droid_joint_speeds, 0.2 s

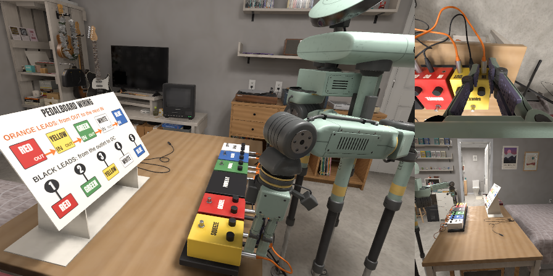R joints -106 94 83 92 -97 -91 29, 523 470 851, 11 -3 -99, 26 97 1, 18. Torso joints 598. Base. Camera 674 851 1216, -9 -94 -33, -100 7 5

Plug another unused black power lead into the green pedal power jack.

[0.10, 0.18, -0.17, 0.06, -0.13, -0.25, -0.20, 0.85, 0.001, 0.000, 0.000, 0.00]
